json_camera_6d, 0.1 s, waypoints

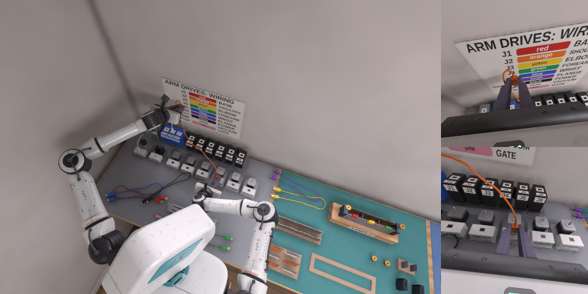R -18 164 1302, 28 -32 90, 92 34 -17, 17. L -194 -188 1175, 28 -34 90, 93 32 -17, 17. Base. Camera 1274, 3 -51 -86
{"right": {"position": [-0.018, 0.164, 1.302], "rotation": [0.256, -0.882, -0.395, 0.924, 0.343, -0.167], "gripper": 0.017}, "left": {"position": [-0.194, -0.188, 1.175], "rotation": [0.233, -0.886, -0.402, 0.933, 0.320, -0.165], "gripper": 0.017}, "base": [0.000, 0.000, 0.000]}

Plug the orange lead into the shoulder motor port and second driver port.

{"right": {"position": [-0.018, 0.168, 1.309], "rotation": [0.253, -0.883, -0.395, 0.927, 0.338, -0.161], "gripper": 0.000}, "left": {"position": [-0.195, -0.188, 1.175], "rotation": [0.233, -0.887, -0.399, 0.933, 0.319, -0.166], "gripper": 0.000}, "base": [-0.001, 0.000, 0.000]}
